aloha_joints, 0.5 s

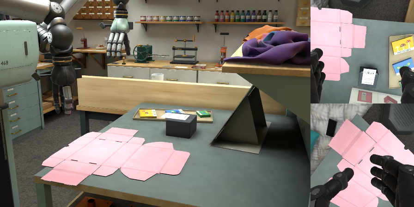R joints 128 29 -124 101 -70 29 17, 541 -178 1059, 0 0 -100, -77 63 0, 28, tips 0 -24 145, 23 22 146, 0 22 146, -23 22 146. L joints 148 29 -133 97 -75 48 61, 520 225 1202, 0 -3 -100, -10 99 -3, 126, tips 0 76 145, 23 -74 147, 0 -74 147, -23 -74 147. Torso joints 735. Base. Camera 1223 -973 1352, -40 88 -26, 91 41 0
[2.591, 0.511, -2.313, 1.700, -1.315, 0.834, 1.071, 1.00, 0.000, 0.076, 0.145, 0.023, -0.074, 0.147, 0.000, -0.074, 0.147, -0.023, -0.074, 0.147, 2.232, 0.501, -2.168, 1.766, -1.214, 0.509, 0.300, 0.22, 0.000, -0.024, 0.145, 0.023, 0.022, 0.146, 0.000, 0.022, 0.146, -0.023, 0.022, 0.146, 0.735, 0.000, 0.000, 0.000]

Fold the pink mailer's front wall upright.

[2.491, 0.504, -2.268, 1.730, -1.254, 0.744, 1.169, 1.00, 0.000, 0.076, 0.145, 0.023, -0.074, 0.147, 0.000, -0.074, 0.147, -0.023, -0.074, 0.147, 2.212, 0.496, -2.130, 1.931, -1.159, 0.352, 0.358, 0.23, 0.000, -0.024, 0.145, 0.023, 0.022, 0.146, 0.000, 0.022, 0.146, -0.023, 0.022, 0.146, 0.735, 0.000, 0.000, 0.000]
